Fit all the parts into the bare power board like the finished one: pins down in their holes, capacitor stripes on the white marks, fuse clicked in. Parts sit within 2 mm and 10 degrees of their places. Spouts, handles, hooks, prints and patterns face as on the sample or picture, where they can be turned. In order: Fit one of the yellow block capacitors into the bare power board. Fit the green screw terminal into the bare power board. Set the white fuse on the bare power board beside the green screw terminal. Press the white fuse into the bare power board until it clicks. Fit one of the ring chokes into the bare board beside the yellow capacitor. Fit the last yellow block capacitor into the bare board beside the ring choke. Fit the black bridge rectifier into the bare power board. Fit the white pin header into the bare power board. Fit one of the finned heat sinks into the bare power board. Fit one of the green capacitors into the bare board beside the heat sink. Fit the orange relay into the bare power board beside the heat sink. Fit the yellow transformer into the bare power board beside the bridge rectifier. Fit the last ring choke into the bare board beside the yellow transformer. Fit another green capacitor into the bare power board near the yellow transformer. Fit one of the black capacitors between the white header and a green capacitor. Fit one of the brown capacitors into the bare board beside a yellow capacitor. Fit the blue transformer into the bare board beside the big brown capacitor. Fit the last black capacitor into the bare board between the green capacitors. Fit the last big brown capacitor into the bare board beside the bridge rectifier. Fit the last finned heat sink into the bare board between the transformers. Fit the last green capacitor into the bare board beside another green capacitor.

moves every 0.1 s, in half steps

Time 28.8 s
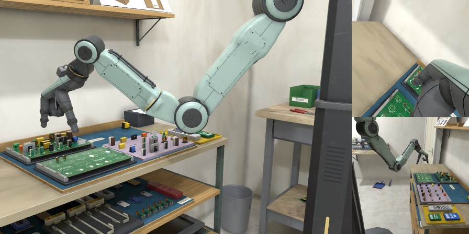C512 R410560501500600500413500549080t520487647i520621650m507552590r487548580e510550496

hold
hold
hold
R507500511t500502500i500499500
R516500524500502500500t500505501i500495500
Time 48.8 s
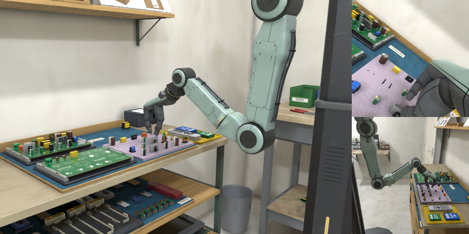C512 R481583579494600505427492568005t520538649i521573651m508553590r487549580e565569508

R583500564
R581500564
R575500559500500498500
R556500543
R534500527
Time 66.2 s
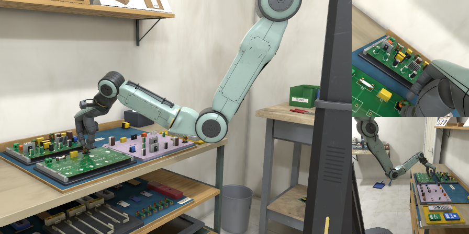C512 R421586539495600505430493571006t519539649i521574650m508553581r487550572e528560507

R507470511m499500506r500499505
R516480524t500498500i500502500m500500506r500499504
R528490545t500497500r500499503
R540496564500498500500t500498500m500500502
R548500573
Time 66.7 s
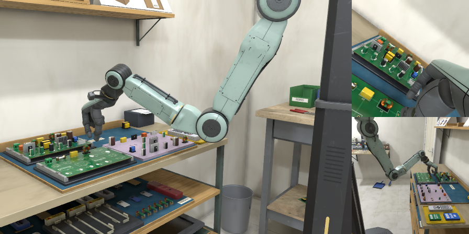C512 R427580548495600505429493570009t519536649i521576650m508552589r487548579e531561511

R549500575500498500500
R549502575500498498500
R547502575500498498500
R547508577500498500500
R549514577500498500500
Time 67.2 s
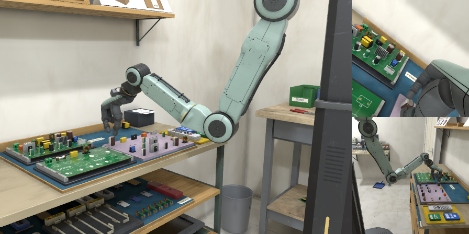C512 R440581569495600504427494569009t519536649i521576650m508552589r487548580e538563517

R548522573500498500500
R544524566502498500500
R534520549
R519510532
R509504515500500500500
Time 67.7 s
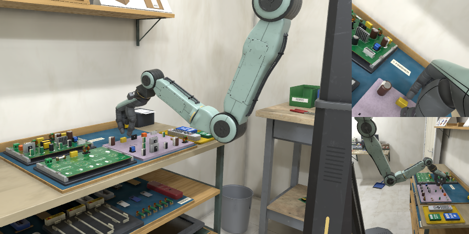C512 R450586585495600504426494567009t519536649i521576650m508552589r487548580e544564521

hold
hold
hold
hold
R490506503
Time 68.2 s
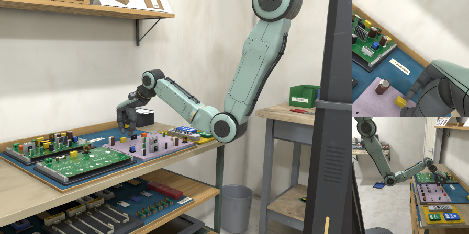C512 R451586585495600504426494567009t519536649i521576650m508552589r487548580e544564521

R481512506500498500500
R483520507
R490526503
R496524502
R500516500t500502500i500499500
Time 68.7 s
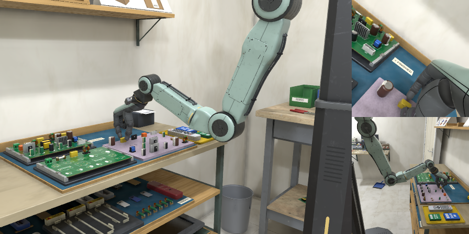C512 R447591586495600504426494567009t519536649i521576650m508552589r487548580e543564521

R502508500t500505500i500495500
R500504500t500505500
R500502500t500505500i500495500
Rt500504500i500495500
R500498500t500504500i501495500
